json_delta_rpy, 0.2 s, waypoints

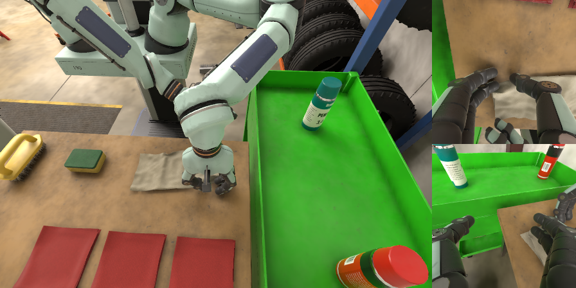R 442 415 847, 26 79 -56, 95 -31 0, 120, tips 0 -73 177, 15 70 178, -15 70 178. L 623 388 823, 0 0 -100, 14 -99 0, 21, tips 0 22 177, 15 -22 178, -15 -21 178. Camera 872 433 1345, -60 -6 -80, -8 100 -2

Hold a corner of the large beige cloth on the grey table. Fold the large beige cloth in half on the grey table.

{"right": {"position": {"x": 5.9, "y": 1.8, "z": -13.0}, "rotation": {"roll": 0.1, "pitch": 0.0, "yaw": -0.1}, "thumb": {"thumb_x": 0.0, "thumb_y": 0.7, "thumb_z": -0.5}, "index": {"index_x": 0.0, "index_y": 0.3, "index_z": -0.1}, "middle": {"middle_x": 0.0, "middle_y": 0.5, "middle_z": -0.2}}, "left": {"position": {"x": 1.1, "y": -0.2, "z": -1.7}, "rotation": {"roll": -0.1, "pitch": -0.1, "yaw": 0.0}, "thumb": {"thumb_x": 0.0, "thumb_y": 0.2, "thumb_z": 0.0}, "index": {"index_x": 0.0, "index_y": 0.4, "index_z": 0.1}, "middle": {"middle_x": 0.0, "middle_y": -0.6, "middle_z": 0.0}}}
